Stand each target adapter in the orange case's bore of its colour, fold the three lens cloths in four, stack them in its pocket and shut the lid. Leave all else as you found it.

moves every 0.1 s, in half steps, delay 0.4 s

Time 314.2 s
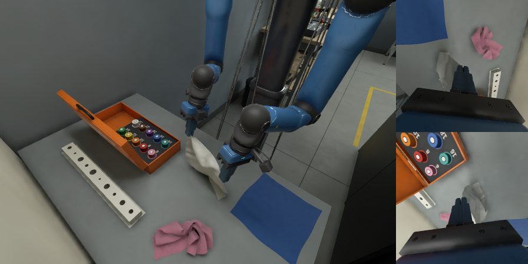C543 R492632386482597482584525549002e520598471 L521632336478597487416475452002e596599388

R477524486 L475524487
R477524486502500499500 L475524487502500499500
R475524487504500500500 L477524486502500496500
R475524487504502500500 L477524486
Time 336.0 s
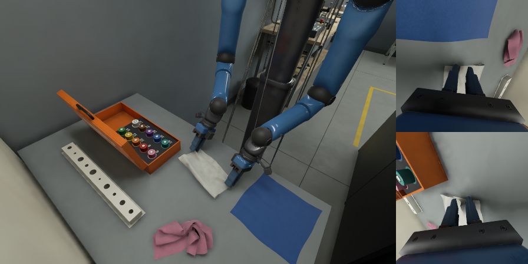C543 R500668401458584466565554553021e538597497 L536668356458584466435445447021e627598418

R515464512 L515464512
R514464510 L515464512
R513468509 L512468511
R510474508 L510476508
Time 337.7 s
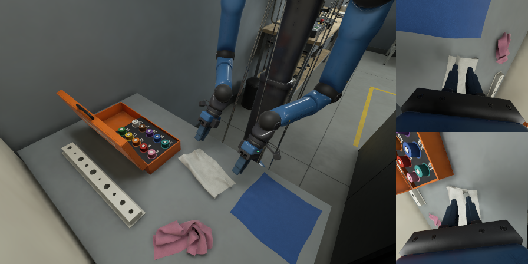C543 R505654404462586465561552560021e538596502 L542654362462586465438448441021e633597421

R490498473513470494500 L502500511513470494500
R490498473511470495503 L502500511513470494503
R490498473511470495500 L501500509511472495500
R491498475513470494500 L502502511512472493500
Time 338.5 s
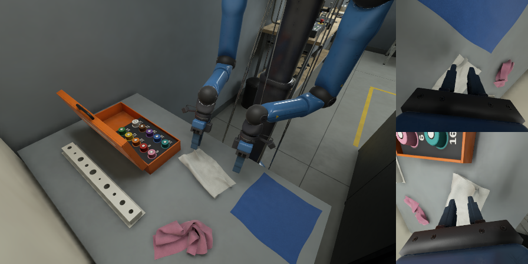C543 R500654391486594470528533590029e536599484 L543655366486594470471467410028e624599415

R494500475511470495500 L495502515512470497500
R500504474512470497500 L490506518511470498500
R505508473512470497500 L483508522510470501500
R507510474512468497500 L480512524511470503500
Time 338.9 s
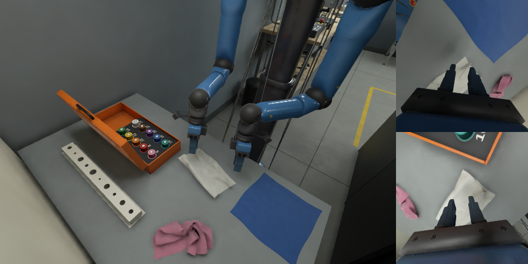C543 R498654386497597477508523597032e531598473 L543655368497597476492476403031e619599413

R510510475511468498500 L478512526509470504500
R510510475511470498500 L477510527509470504500
R507512474511470498500 L477510527509468504500
R507512474510470496500 L478512526509468504500
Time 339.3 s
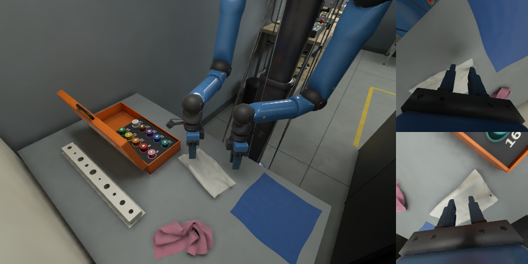C543 R498655381503599485488515598032e527597462 L540657372501599483512483402031e614599411

R507510474510470496500 L476512525509470504500
R507510474511470498500 L476512525509470504500
R508512476511470498500 L477514524509470504500
R509514477511472498500 L479518523509474504500
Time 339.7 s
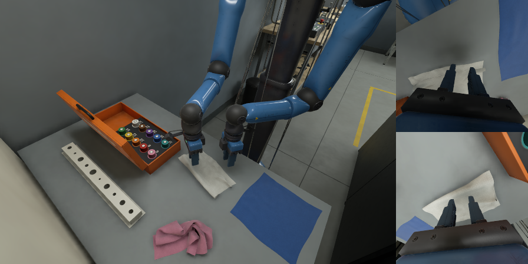C543 R500659374508600496462507592032e524593451 L534660379502600491538491408031e609598409

R509524485506482498500 L485526517507484503500
R510530494502492499500 L488534510503492501500
R509526499502496499500 L492528505
R506518498 L495518503
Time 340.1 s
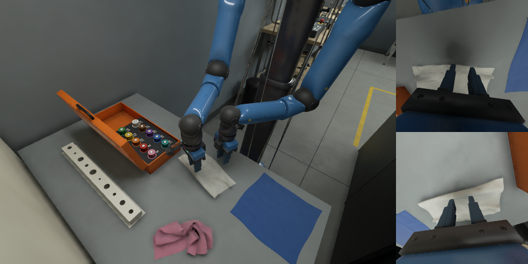C543 R502662369510599506442501582032e521588440 L529663384501600498558498418031e605598408

L498508501
hold
hold
hold
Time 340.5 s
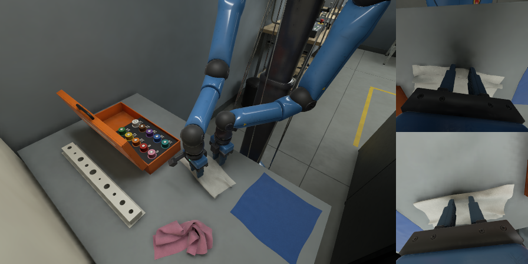C543 R504667368511599509439500579032e521586436 L527669386501600500561499421031e603597408

L500500500
R500502500
R500510500 L497506499
R500518500 L495512496
R500520500 L495514496
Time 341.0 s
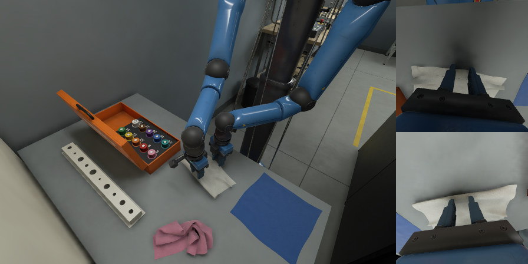C543 R504667368510599508439500579032e521586436 L527669386500600500561499420031e603597408

R499518498 L498512497
R500514500 L500510500
R501510502 L501508502
L503508501500500500500
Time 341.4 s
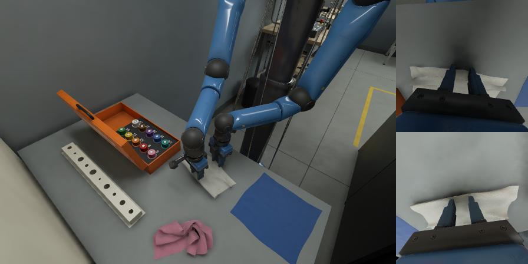C543 R504670368511599508439500579032e520585435 L526671385500600500561499420031e601597407

R499508503 L502506499
hold
R502506503500500500494 L502508499502500499495
hold
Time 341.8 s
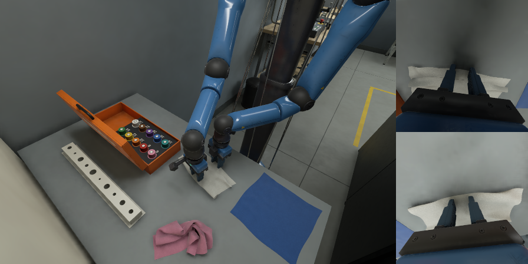C543 R504672368510599508439500579032e520584434 L526672385500600499561500420031e601597407

R499506503502500499500 L503506501
hold
R501508502
hold
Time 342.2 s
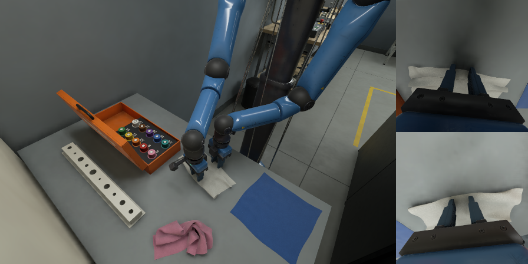C543 R504672368510599507439500579032e520585434 L526672385500600500561500421031e601597407

R499506503500500500495 L502508499500500500494
hold
R501506502502500499494 L501506502499500498495
hold
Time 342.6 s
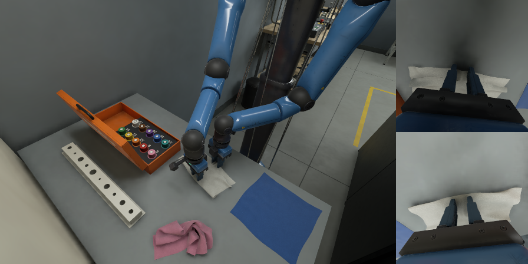C543 R504672368510599508439500579026e520585434 L526672385500600500561500421026e601597407

R500508500502500499494 L502508499502500499495
hold
R501506502500500500496 L503506501500500500497
hold
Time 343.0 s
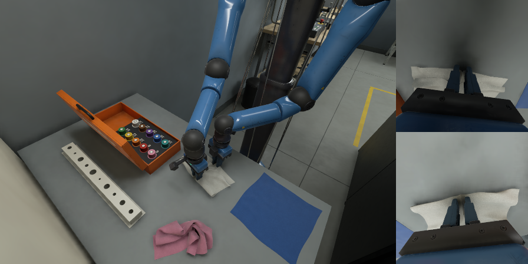C543 R504672368510599508439500579016e520585434 L526672385500600499561499421015e601597407

L502508499502500499495
hold
hold
L503506501
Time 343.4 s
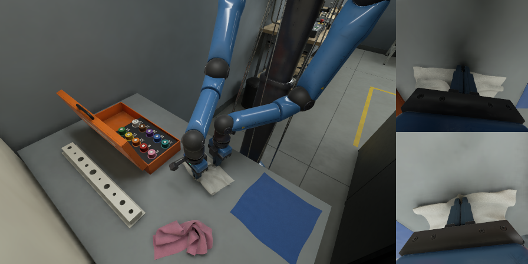C543 R504672368509599508439500579005e520585434 L526672385499600499561500421005e601597407

hold
L503508501
hold
hold
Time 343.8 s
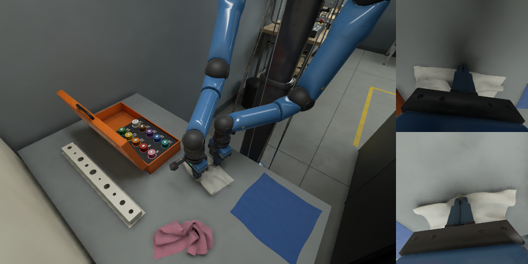C543 R504672368509599508439500579005e520585434 L526672385499600500561500421002e601597407

hold
R501508502
hold
R501506502
hold
hold
L503506501
hold
L503508501
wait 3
R501508502
hold
R501506502
hold
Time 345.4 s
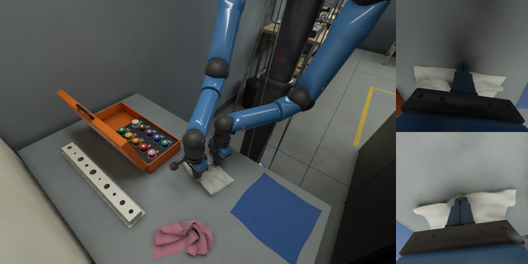C543 R504672368509599508439500579005e520585434 L526672385499600500561500421002e601597407

hold
hold
L503506501
hold
L503508501
R501508502
hold
R501506502
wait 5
R501508502
hold
R501506502
hold
hold
hold
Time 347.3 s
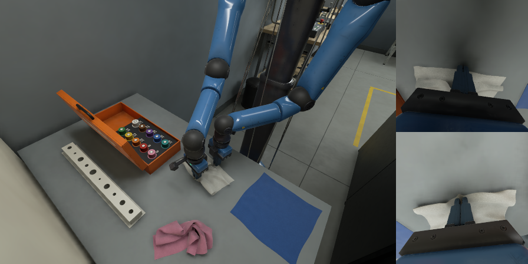C543 R504672368509599508439500579005e520585434 L526672385499600500561500421002e601597407

L503506501
hold
R501508502 L503508501
hold
R501506502
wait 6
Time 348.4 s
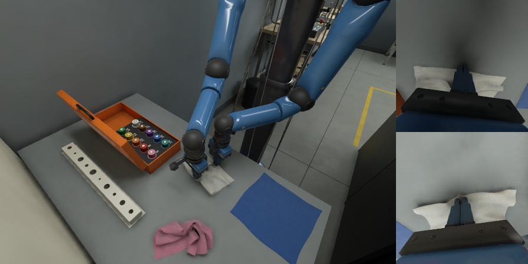C543 R504672368509599508439500579005e520585434 L526672385499600500561500421002e601597407

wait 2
L503506501
R501502502 L503504501
R501500502 L503500501
R500494500 L503496501
R501486502 L500488500
R501480502 L500480500
R500476500500500500495 L501474502
R500472500 L501472502
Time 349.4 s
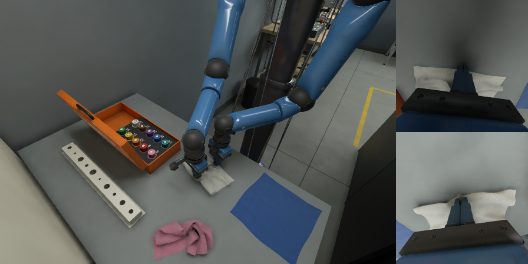C543 R504671368510599508439500579005e520585435 L526672385500600500561500421002e602597407

R500472500 L500472500
R500474500 L500474500
R500478500 L500478500
R501482502 L500482500
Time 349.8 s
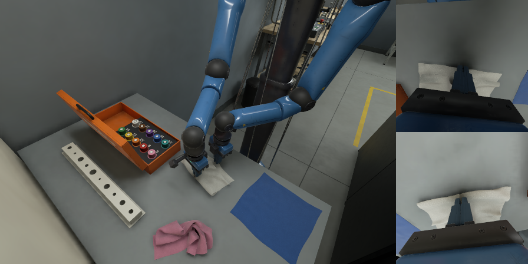C543 R504665368510599508439500579002e521586437 L526666385500600500561500421002e602597408

R501486502 L500486500
R500490500 L500490500
hold
R500498500 L500498500
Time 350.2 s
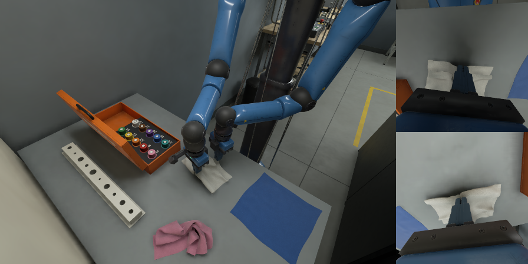C543 R504661368510599508439500579002e522587438 L526661385500600500561500421002e603597408

hold
hold
hold
R500494500500502500500 L501494502
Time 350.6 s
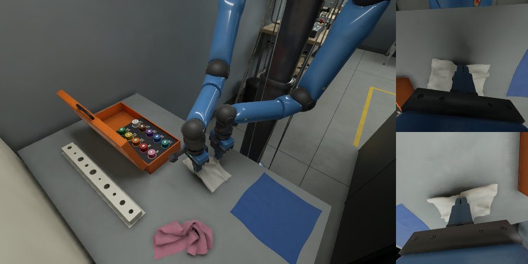C543 R504660368510599508439500579002e522587438 L526660385500600500561500421002e603597408

R500484500 L501486502498502501500
R499472503500504500500 L502472499498504501500
R499460503500506500500 L502460499498504501500
R499450503500506500500 L502452499497506502500
R496448505500510500500 L502448499497508502500
R492454510500516500500 L500452496498514501500
